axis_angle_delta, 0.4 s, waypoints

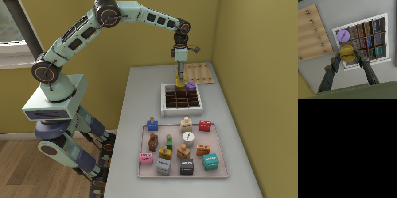R 624 199 949, 0 0 -100, 0 -100 0, 51. Base. Camera 548 -723 1589, -10 75 -65, 99 4 -10

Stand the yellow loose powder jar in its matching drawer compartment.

position: 0.0 0.0 -3.4; gripper: 4.7
